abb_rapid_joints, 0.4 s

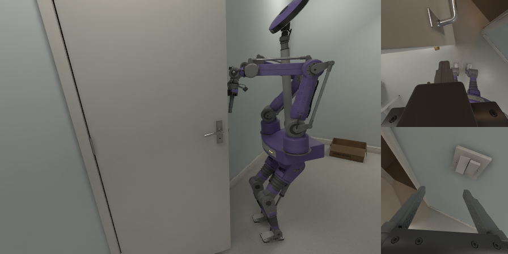R joints 33 -44 63 17 37 164, 283 -326 1215, 68 -29 -67, -40 -92 0, 80. L joints -23 -16 80 -18 77 32, 335 95 1113, 19 19 -96, 12 -98 -16, 0. Torso joints 288. Camera 608 1229 1385, -1 -95 -30, -100 3 -8
T_ROB_R: MoveAbsJ [33.3,-43.5,62.6,16.5,37.1,163.7], vmax, fine, tool0;
T_ROB_R: g_MoveTo 79.8;
T_ROB_L: MoveAbsJ [-23.4,-16.3,80.2,-17.8,77.2,32.1], vmax, fine, tool0;
T_ROB_L: g_MoveTo 0.0;
Set_torso [287.7];

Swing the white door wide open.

T_ROB_R: MoveAbsJ [33.3,-43.5,62.6,16.5,37.1,163.8], vmax, fine, tool0;
T_ROB_L: MoveAbsJ [-28.9,0.5,82.7,-33.1,89.2,36.6], vmax, fine, tool0;
T_ROB_L: g_MoveTo 0.3;
